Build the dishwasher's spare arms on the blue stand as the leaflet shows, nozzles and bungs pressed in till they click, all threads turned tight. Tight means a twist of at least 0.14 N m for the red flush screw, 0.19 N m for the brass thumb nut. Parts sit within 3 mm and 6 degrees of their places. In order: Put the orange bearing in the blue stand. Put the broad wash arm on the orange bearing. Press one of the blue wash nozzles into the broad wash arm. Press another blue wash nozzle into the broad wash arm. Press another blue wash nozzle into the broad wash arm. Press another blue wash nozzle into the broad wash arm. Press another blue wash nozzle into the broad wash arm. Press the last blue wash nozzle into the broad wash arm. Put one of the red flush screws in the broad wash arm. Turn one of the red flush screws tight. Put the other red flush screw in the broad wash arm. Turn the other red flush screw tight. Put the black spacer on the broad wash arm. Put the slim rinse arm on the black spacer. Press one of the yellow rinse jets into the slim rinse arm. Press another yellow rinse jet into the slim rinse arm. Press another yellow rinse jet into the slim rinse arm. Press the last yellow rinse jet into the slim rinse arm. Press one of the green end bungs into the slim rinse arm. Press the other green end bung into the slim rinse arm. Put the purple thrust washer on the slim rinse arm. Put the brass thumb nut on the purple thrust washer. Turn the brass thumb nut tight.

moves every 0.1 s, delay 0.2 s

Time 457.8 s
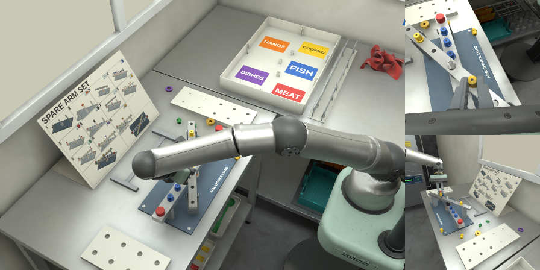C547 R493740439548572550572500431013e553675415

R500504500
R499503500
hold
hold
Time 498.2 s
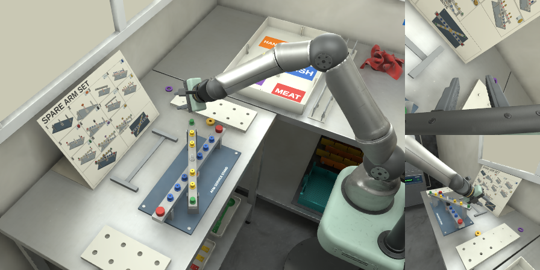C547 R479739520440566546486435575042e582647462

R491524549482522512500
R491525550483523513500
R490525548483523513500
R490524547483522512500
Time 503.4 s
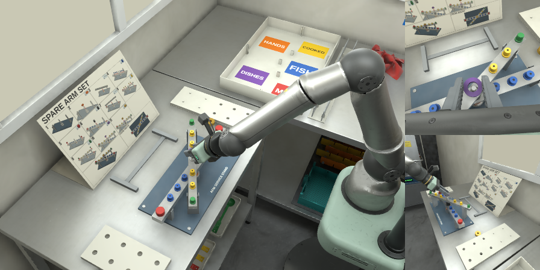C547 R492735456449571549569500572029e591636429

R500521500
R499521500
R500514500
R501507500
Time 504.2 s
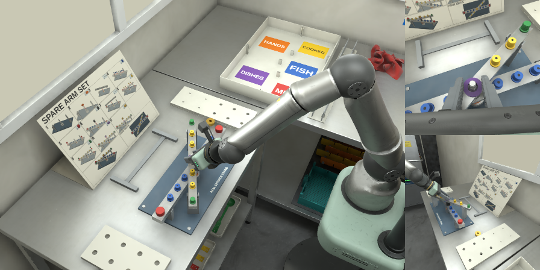C547 R492744456449571549569500572029e586639428

hold
hold
hold
R501499499
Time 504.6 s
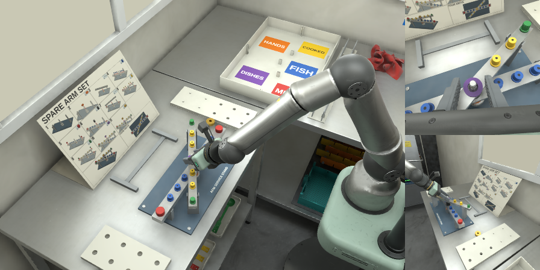C547 R492744456449571549569500572040e586639428

R505490496500499499500
R510480495500498498500
R514472505502493492500
R515470517504486485505
R513474528504482482500
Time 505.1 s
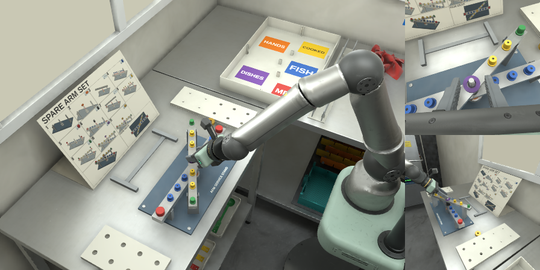C547 R495738455450572548567497574040e591636428

R510480534503481482500
R509488539503480482500
R508494543503478482500
R507503545503475481500
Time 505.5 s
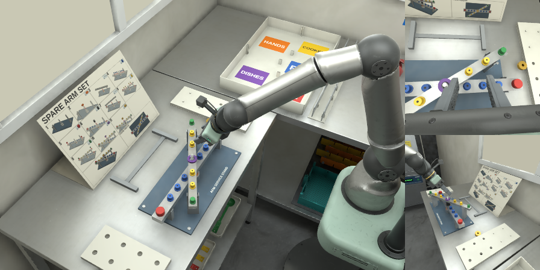C547 R500727468458582540542479588045e601631437

R507513546502474481500
R507520545501473482500e489513540
R507526542500472483500
R508530541499471484500
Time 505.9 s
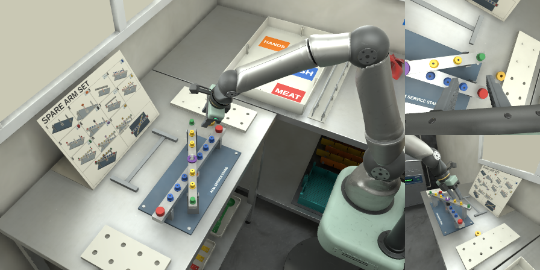C547 R504730487470591529500470595045e600634449

R507533538498471485500
R506535537497471486500
R506536535496471486500
R506536533495471488500
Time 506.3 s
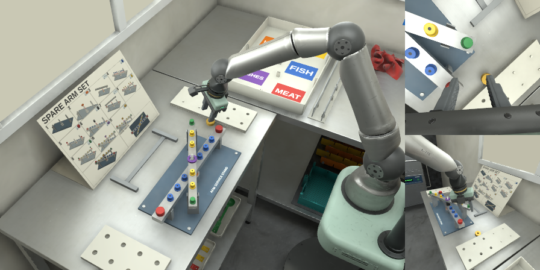C547 R507744505483597516453478585045e594643469

R505535530495473490500
R504530526495477492500
R503524520496483495500
R502515513498490497500
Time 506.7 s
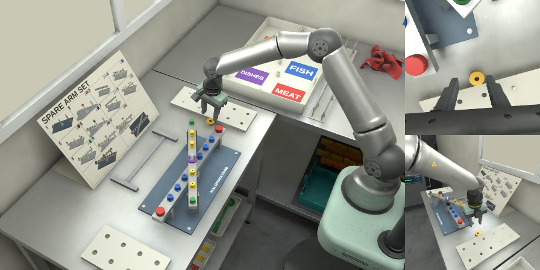C547 R509759519496600503419495559045e588658487

R501506505
R500501500500499500500
hold
hold
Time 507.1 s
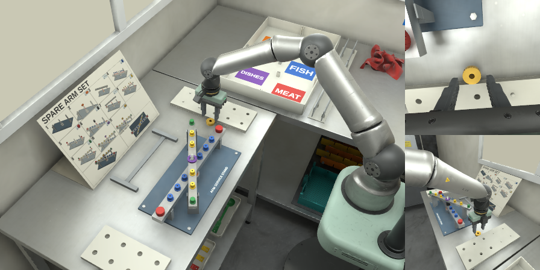C547 R510765523500600500412500548045e586667494

R500510500
R500520500
R500521500
R500514500
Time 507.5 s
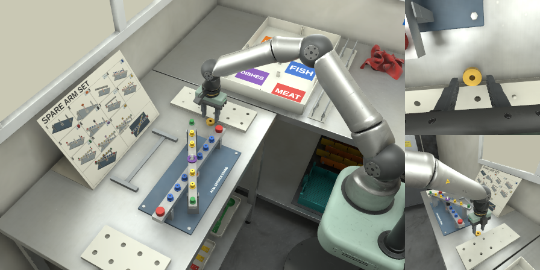C547 R510768523500600500412500548045e586668494

R500508500
R500504500500500500460
R500501500500500500460
R500500500500500500465
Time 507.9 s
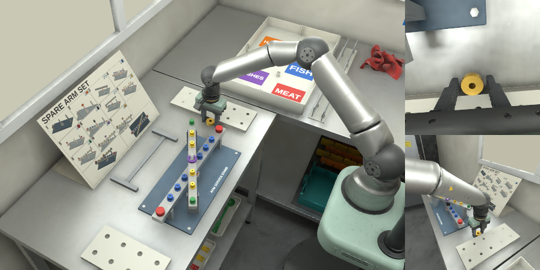C547 R510773523500600500412500548045e584671495

hold
R500497500
R500486500500499500500
R499474497500497500500
R497464487500491500500
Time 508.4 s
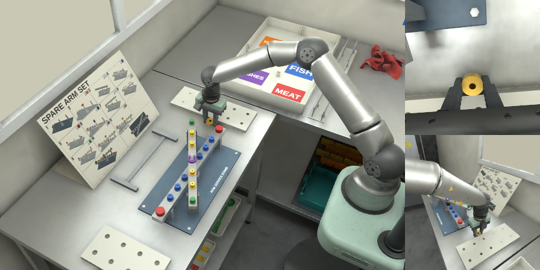C547 R510773523500600500412500548031e584671495

R494458475500485500500
R492455465500481500500
R490454459500478500500e507479484
R489455457500478500500
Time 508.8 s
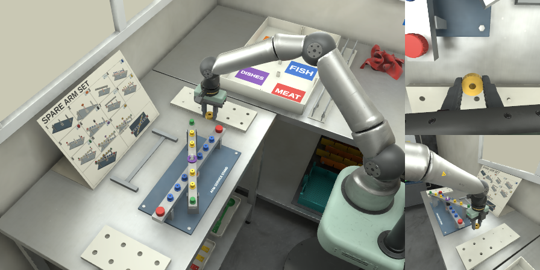C547 R509758518500600500407500536031e587663491

R489458456500478500500
R488464451500478500500
R487471447500479499500
R486485444499479499500
